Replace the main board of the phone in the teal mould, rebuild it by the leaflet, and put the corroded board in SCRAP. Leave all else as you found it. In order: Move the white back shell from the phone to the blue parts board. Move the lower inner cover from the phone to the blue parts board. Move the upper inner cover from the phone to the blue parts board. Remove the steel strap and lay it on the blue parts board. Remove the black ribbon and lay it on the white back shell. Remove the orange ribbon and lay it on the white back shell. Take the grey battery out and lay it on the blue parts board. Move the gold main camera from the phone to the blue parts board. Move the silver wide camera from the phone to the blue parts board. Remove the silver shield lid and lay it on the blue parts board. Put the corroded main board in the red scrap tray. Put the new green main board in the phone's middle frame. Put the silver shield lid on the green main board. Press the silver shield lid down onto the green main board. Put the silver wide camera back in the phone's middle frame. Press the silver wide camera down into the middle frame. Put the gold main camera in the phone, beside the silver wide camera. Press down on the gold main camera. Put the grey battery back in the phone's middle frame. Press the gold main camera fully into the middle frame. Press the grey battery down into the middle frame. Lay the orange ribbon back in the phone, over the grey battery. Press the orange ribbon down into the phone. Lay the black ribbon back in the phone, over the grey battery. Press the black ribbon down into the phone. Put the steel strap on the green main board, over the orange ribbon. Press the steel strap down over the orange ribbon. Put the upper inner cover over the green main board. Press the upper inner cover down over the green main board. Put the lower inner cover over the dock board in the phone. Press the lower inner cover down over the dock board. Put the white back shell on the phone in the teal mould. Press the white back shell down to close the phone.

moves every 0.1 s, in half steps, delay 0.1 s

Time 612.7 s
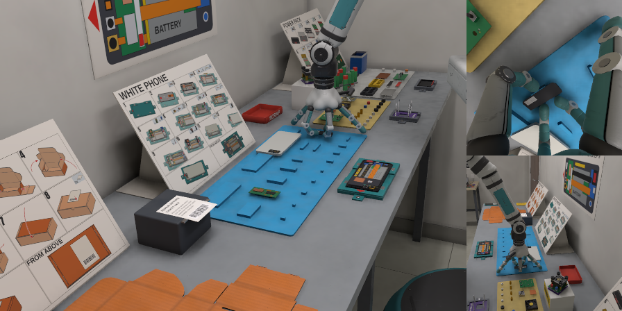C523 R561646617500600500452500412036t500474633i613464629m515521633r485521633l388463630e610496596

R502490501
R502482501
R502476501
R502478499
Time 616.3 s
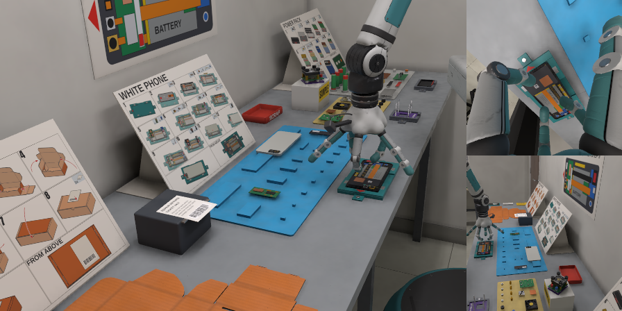C523 R570633529500600500545500589055t500465637i613464629m521529637r480529637l387464629e622486553

R502498501498500499500
hold
hold
hold
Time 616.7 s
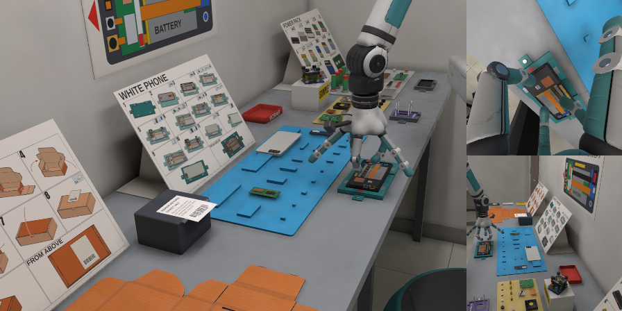C523 R570633529500600500546500589055t500465637i613464629m521529637r480529637l387464629e622486552

hold
hold
hold
R503498503
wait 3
R502512501
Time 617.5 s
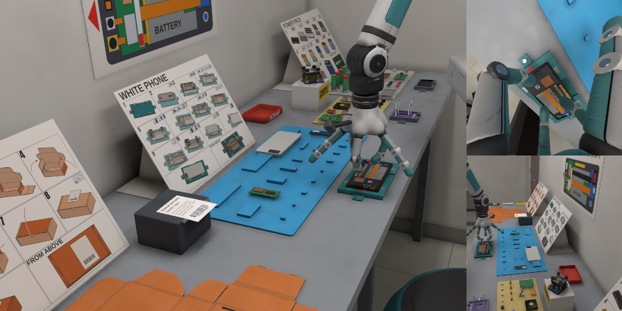C523 R570633529500600500546500589055t500465637i613464629m521529637r480529637l387464629e622486552

R502530501
R502538499
R502536499
R502526501499500502500
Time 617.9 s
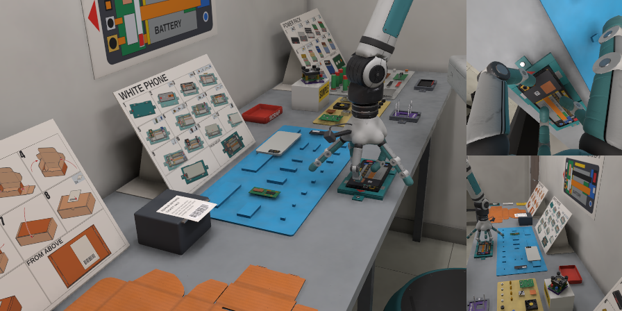C523 R570640529501600500546500589055t500465637i613464629m521529637r480529637l387464629e618489550

R503516503
R503512503
R501508502
hold
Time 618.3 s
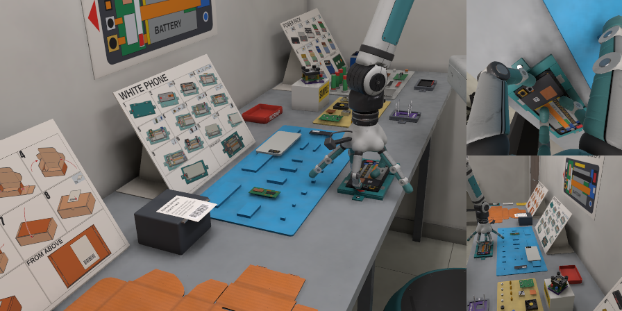C523 R570643529500600500546500589054t500465637i613464629m521528636r480528636l387464629e615491549

hold
R502504501t500502498m499499498r501498498
R502502501t500505496m497496497r503496497
hold
Rm497496498r503497499
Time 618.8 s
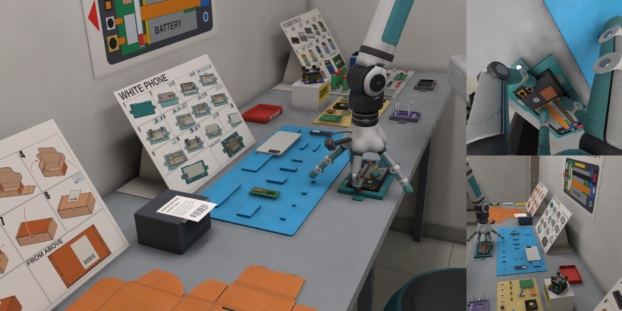C523 R570644529500600500546500589051t500466635i613464629m520527634r480527634l387464629e615491549

Rt500500501i499500501m500499500r501500500l501500501
Rt500502500i495501505r501499499l505501504
Ri494502505m500499500l506502505
Rt500505496i494502505m498497498r502497498l506502505
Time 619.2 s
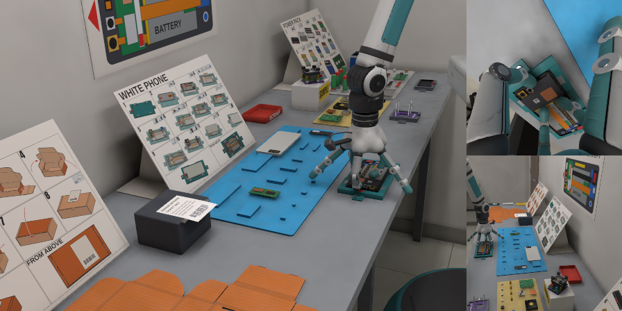C523 R570644529500600500546500589048t500466635i612464630m518525633r482525633l388464630e615491549

Ri494502505l506502505
Ri494502505l506502505
Ri494502505l506502504
Ri496501502l506502504
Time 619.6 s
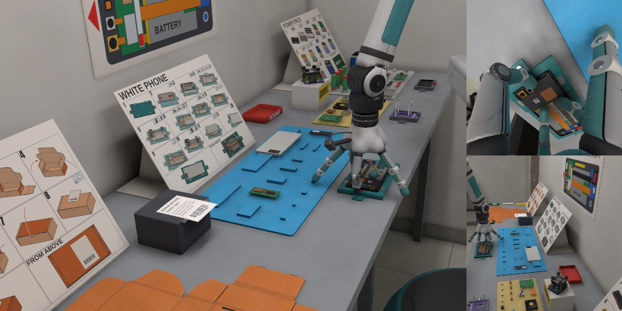C523 R570644529500600500546500589046t500468633i604466637m518525633r483524633l396466636e615491549

Ri499500500l506502504
Ri501499499l505502503
hold
hold
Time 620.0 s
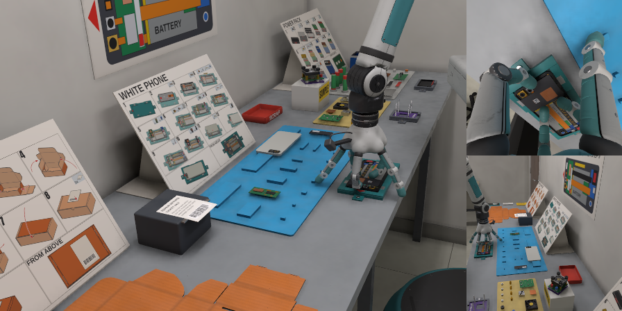C523 R570644529500600500546500589046t500467633i598468641m518525633r483524633l403468641e615491549

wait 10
R502496501
R502494501
R501492502
R501492502
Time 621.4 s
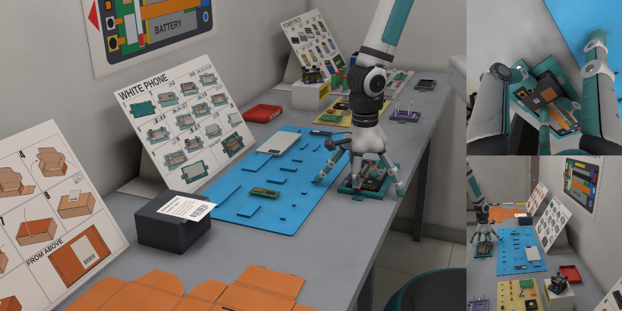C523 R570644529500600500546500589046t500468633i600467640m518525633r483524632l405469642e615491549

hold
R502494501
R504490501
R504484501
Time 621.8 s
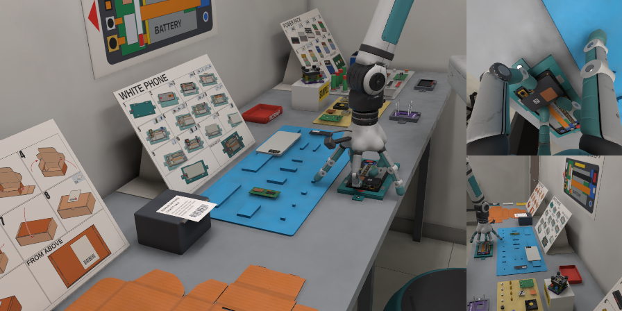C523 R570643529500600500546500589046t500468633i600467640m518525633r483524632l405469642e616491549

R502478501
R501470502
R501460502
R502458501
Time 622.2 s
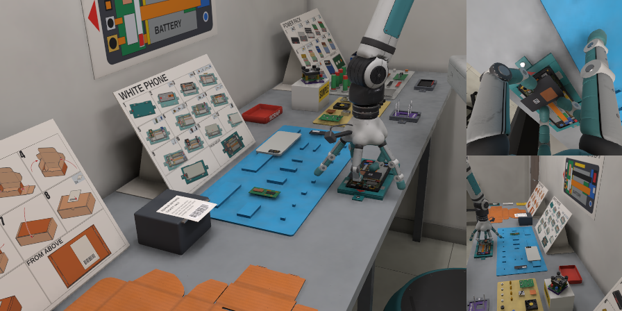C523 R570638529500600500546500589046t500468633i600467640m518525633r483524632l405469642e619488551

R502472501
hold
R501498502
hold
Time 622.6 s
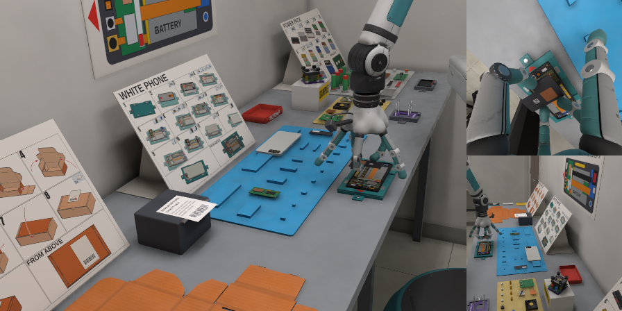C523 R571632529500600500546500589046t500468633i600467640m518525633r483524632l405469642e623485552

hold
hold
R502498501
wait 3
R479498506
R455498512
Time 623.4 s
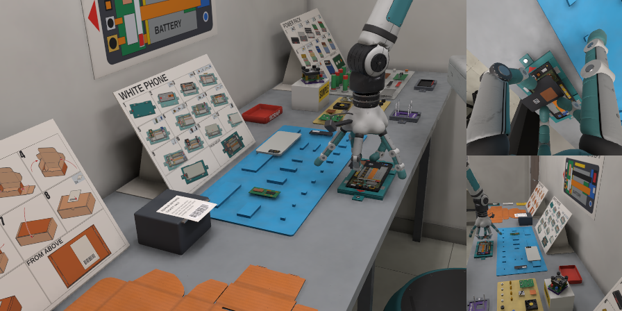C523 R570632529500600500546500589046t500468633i600467640m518525633r483524632l405469642e623485552

R430498519
R408498523
R392498527501500502500
R385498529
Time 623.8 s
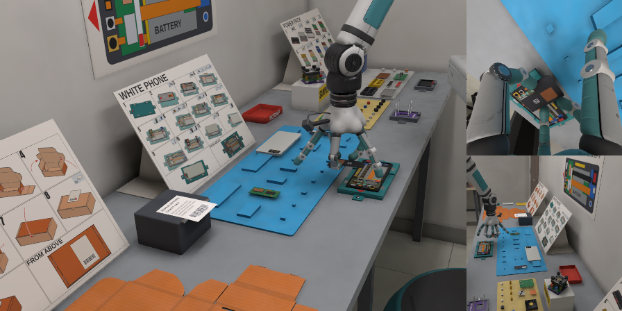C523 R555632532500600500546500589046t500468633i600467640m518525633r483524632l405469642e615490554

R383498529
R386500527
R401514525
R421530521
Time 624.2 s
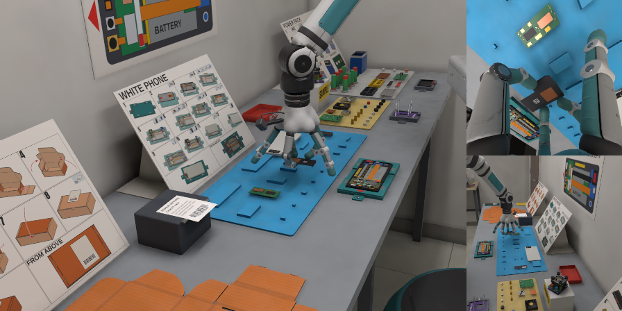C523 R529633538500600500546500589046t500468633i600467640m518525633r483524632l405469642e603501556

R455542512
R486546504
R501534502
R501518502
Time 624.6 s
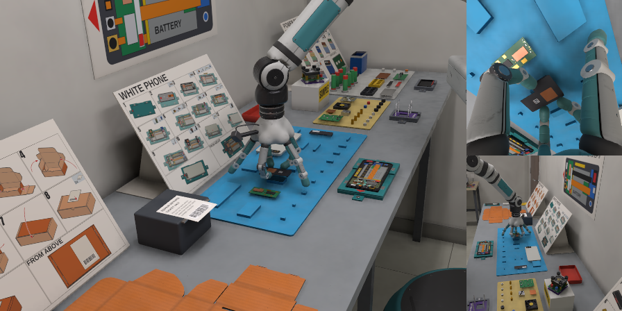C523 R518642541500600500546500589046t500468633i600467640m518525633r483524632l405469642e594512556

R502508501
R504508501
R504508501
hold
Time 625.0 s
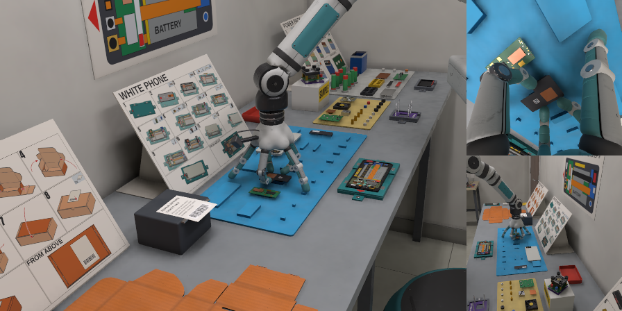C523 R518644541500600499546501589046t500468633i600467640m518525633r483524632l403469641e593513557

hold
hold
Rt500503499i504499497m499498499r501498499l501499501
Rt500501501m501500501r499501501l494497496
Rt500498503i510497492m503503503r497503503l490496494
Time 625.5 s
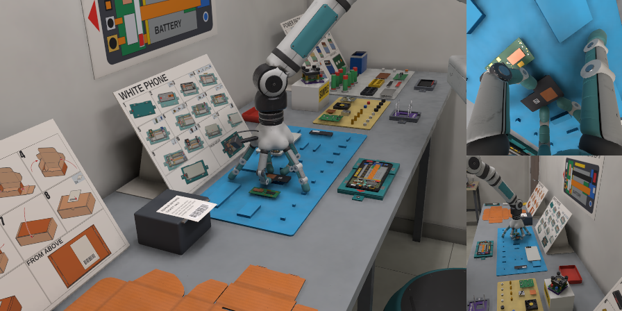C523 R518644541500600499546501589046t500468633i601467639m518525633r483524632l402469640e592514557

Rt500497503m503504504r496504504
Ri507498494m503504504r496504504l491497493
Ri504499496r497503503l492497493
Ri504499496m501501501l494498495
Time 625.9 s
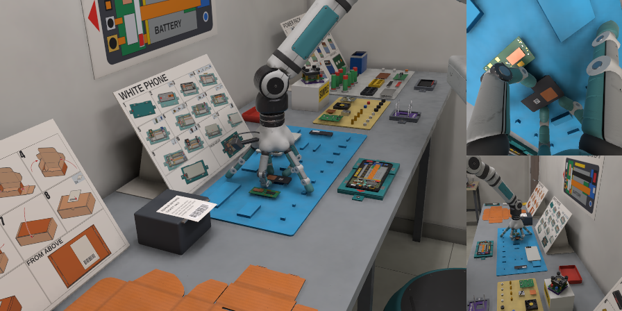C523 R518645541500600500546500589053t500465636i609464633m520528636r480528636l393465634e592514556

Rl497499497
R502494501m500500499r500500499
R502490501
R501482502
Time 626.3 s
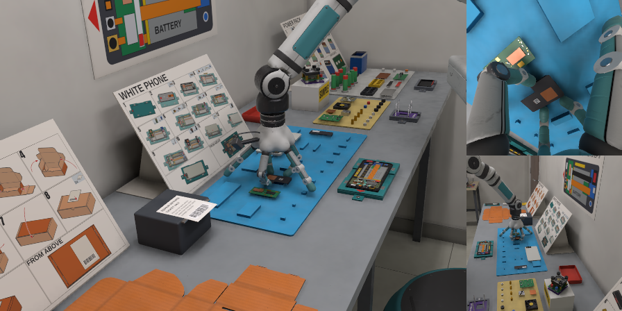C523 R518645541499600500546500589055t500465636i612463629m521529637r479529637l388463629e593513556

R503474503
R503478503
R502488501
hold
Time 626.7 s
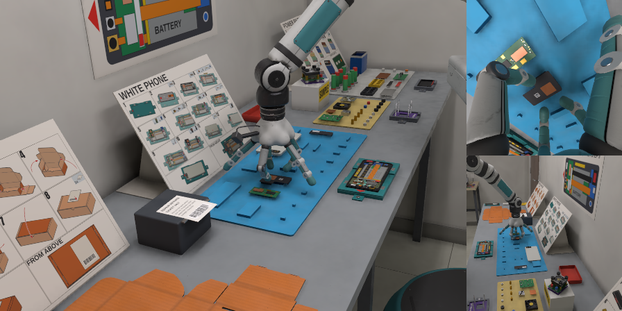C523 R518641541499600500546500589055t500465636i613463629m521529636r479529636l387463629e594511557

hold
hold
R506474502500496500500t500503496m498497496r503497496
R510454501500488500500t500507496m496494496r505494496
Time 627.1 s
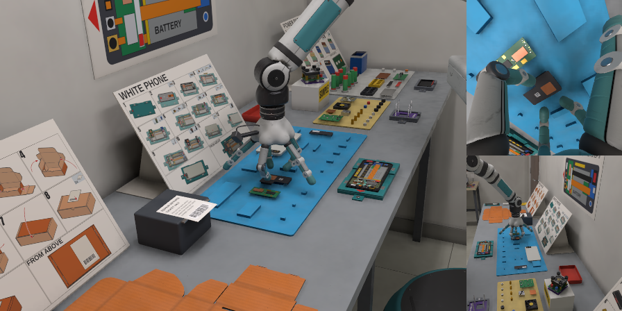C523 R518641541499600500546500589055t500465636i613463629m521529636r479529636l387463629e594511556

R521458498500468500500t500509497m494492497r506491497
R533474495500448500500t500509499m493491499r507491499
R540486493500434500500m493491500r506491500
R543494494500430500500t500504500m494491500r506491500
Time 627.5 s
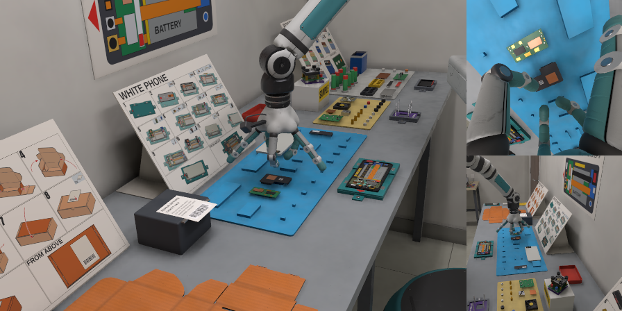C523 R522633540499600500524500597036t500474633i613463629m515521633r485521633l387463629e599504557

R547498495500428500500t500503500m497495500r503495500
R545498494500428500500t500505500m498496499r503496499
R546496493501428498500
R546498493501426498500t500505500
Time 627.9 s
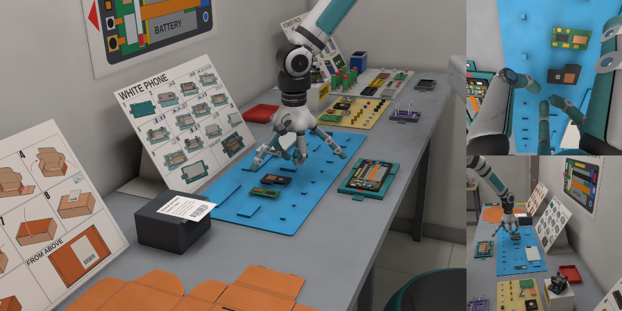C523 R531632539499600500470500595021t500479633i613463629m510514633r490514633l387463629e604499556

R546498493500426500500t500501499m499499499r501499499
R545498494500428500500t500505497i496501503m496496497r503495497l503501503
R545496494500428500500t500502500i500500501m499500500r500500501l499500500
R545498494500428500500t500503499i499500501m498498499r502498499l502501502
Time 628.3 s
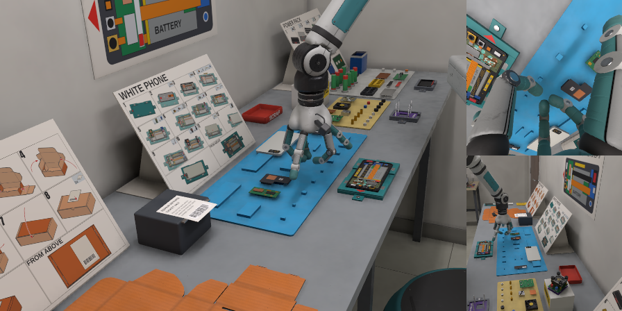C523 R541632537499600500424499564015t500483631i612464629m509512632r492512632l388464629e609495555

R548498493501428498500t500500502i502499498m501502502r499502502l499500499
R546498493501426498500r499502501
R545498494500426500500i501500499l496499496
R545498494500428500500
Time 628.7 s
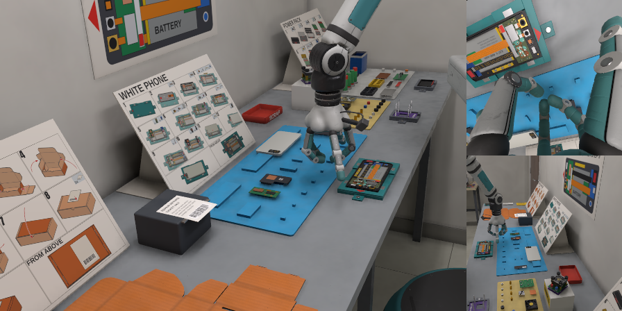C523 R551632535500600500401500514013t500485632i612463629m508512632r492511632l390465632e613491555

R546498493500428500500
R546498493500428500500
R545498494500428500500
R545498494501428498500
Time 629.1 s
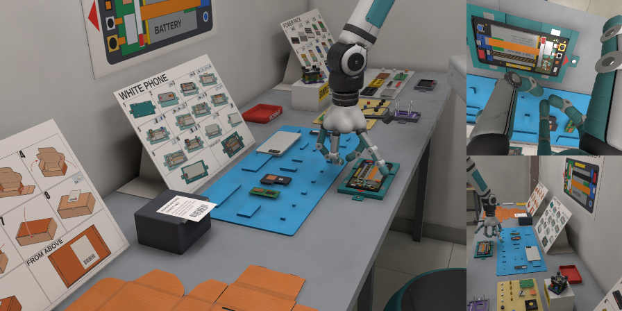C523 R561632533499600500409499460014t500485633i613463629m509512633r491513633l389464631e618488554

R543498494501432498500
R539498495500438500500
R530502496500452500500
R521506498500468500500
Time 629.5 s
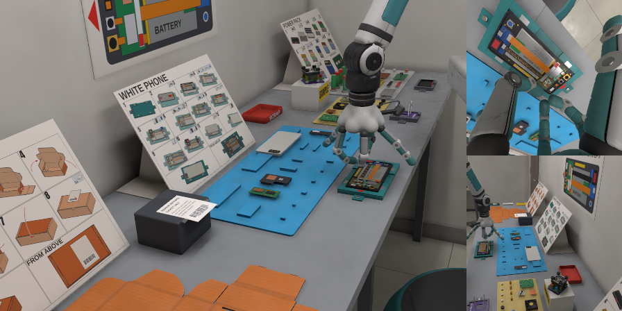C523 R570632532500600500441500419014t500485633i613463629m509512633r491513633l389464631e623485554

R513504500500484500500
hold
hold
hold
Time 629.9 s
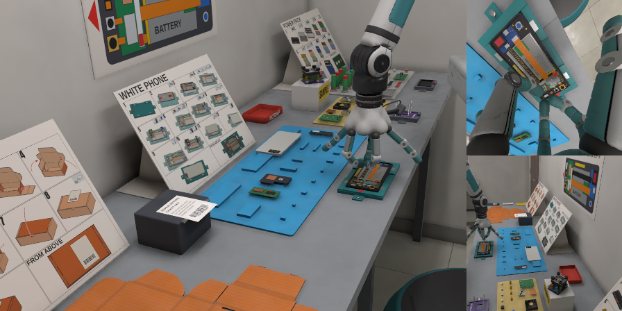C523 R573633531500600500454500411014t500485633i613463629m509512633r491513633l389464631e623485553

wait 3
R501516502
R501532502
R503538503
R501536502
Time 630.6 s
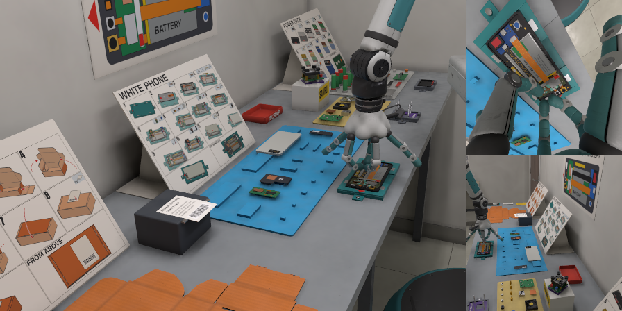C523 R573637531500600500454500411014t500485633i613463629m509512633r491513633l389464631e621487552

R501528502
R504518501
R504510501
R503508503
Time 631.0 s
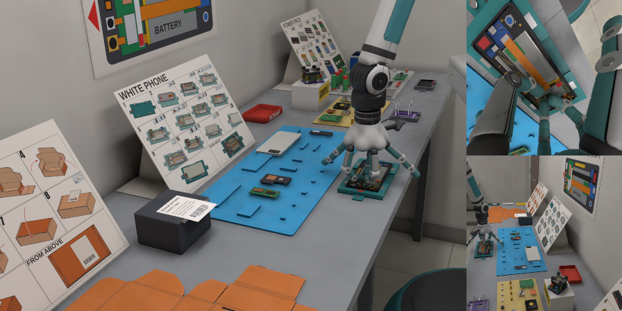C523 R572644531500600500453500411014t500485633i613463629m509512633r491513633l389464631e616490550

hold
Rt500499501m501500500
R502502501
hold
Rt500501501m500499500r501499500l498499498
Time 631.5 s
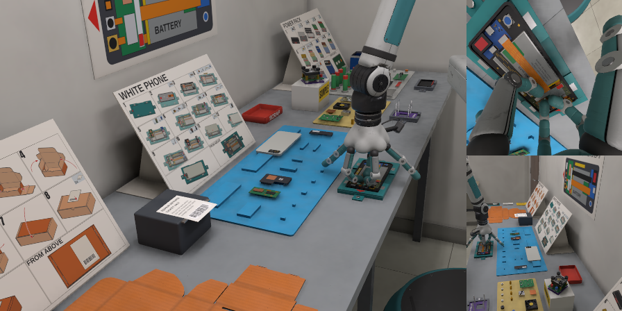C523 R573644531500600500453500411014t500485632i613463629m509512632r491512633l389464631e615491550

Rt500504501m498496500r503496500
R501500502
Rt500504501m497497500r503496500
Rt500504501m497497500r503496500
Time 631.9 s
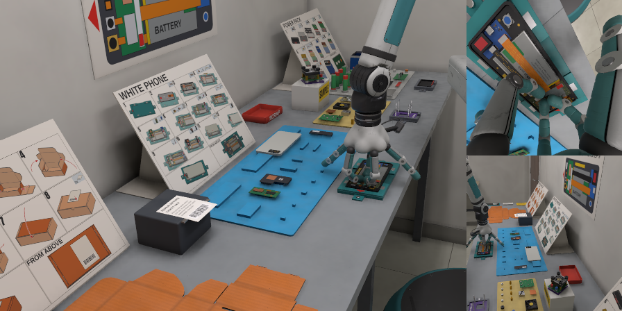C523 R573644531500600500454500411008t500489632i613463629m508510632r493510632l388464630e615491550

Rt500504501m500501500r500500499
Rt500500499m499500499r501499499
Rt500500499i497501503m498499498r502498498l501500501
Ri495501504l504501503
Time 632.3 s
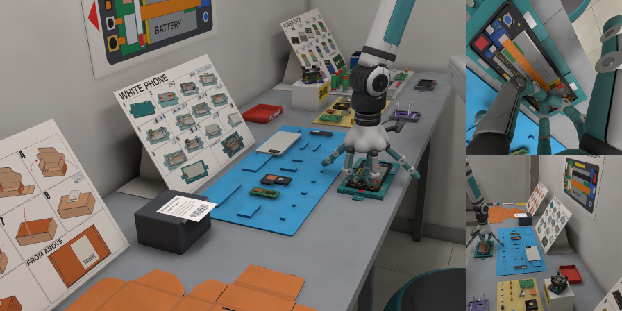C523 R572644531500600500454500411004t500493632i613463629m508509633r494509633l388464630e615491550

Rt500501499i494502505r502497498l505501504
Ri494502505m497498499l505501504
Ri495502504l506502505
Ri495502504l506502505
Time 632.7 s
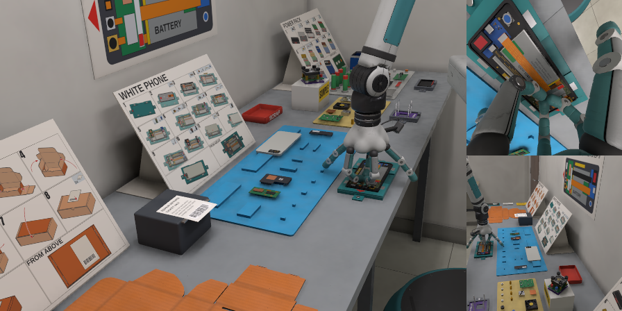C523 R572644531500600500454500411004t500492631i607465634m508509632r494508632l393465634e615491550

Ri495502504
Ri495502504l501501501
Ri495502503l499500499
hold
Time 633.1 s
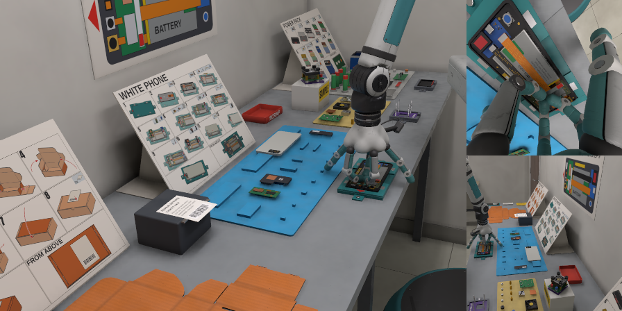C523 R572644531500600500454500411004t500492631i601467638m508508632r494508632l398467638e615491550

hold
R503498503i499500501l502500501
R503496503
R503496503l503501502
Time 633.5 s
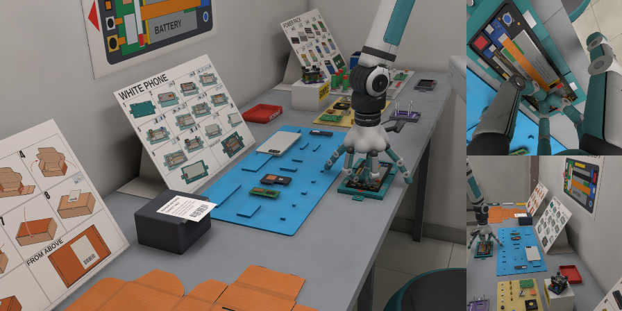C523 R572644531500600500454500411004t500492631i598469640m507508633r494508632l397467638e615491550

R503494503l503501502
R503492503
R504490501
R502486501l502501501
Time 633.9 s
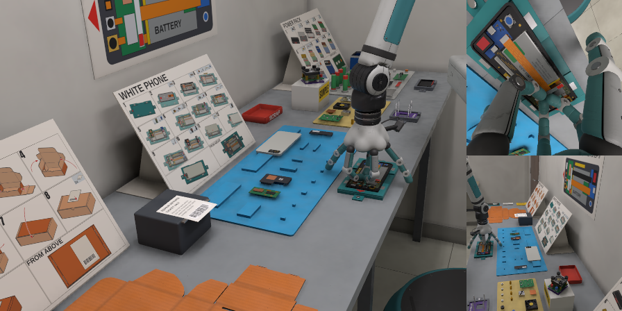C523 R573643532500600500454500411003t500492631i597469641m507508632r493507632l401468640e616490550

R502478501
R501470502
R502460501
R502456501
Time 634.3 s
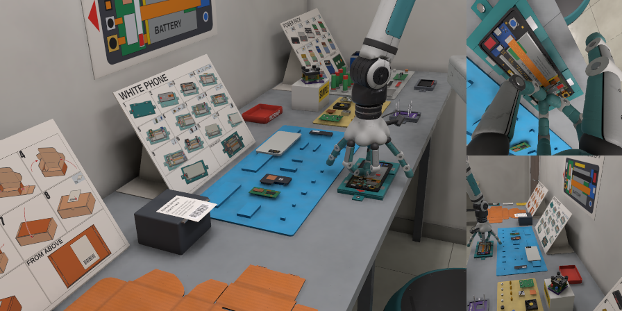C523 R573639531500600500454500411003t500492631i597469641m507508632r493507632l403468641e619488551

R502470501
hold
hold
hold
